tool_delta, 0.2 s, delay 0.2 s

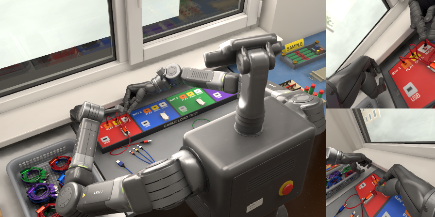R -131 1067 1190, -43 61 -67, -87 -8 49, 0, tips 14 37 126, 17 51 125, 6 44 68, -10 41 60, -22 41 55. L -279 1094 1126, -15 98 12, 38 16 -91, 5, tips 18 -32 106, 18 -62 108, 6 -44 74, -10 -40 66, -21 -39 60. Base. Camera 1160, 0 67 75, 100 0 0

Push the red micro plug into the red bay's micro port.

R500500500500500500503t500495498i498510500m500500506r500501503l500500502 L500500500500500500499t500500500i500500500m500500500r500500499l500500500 B500500500
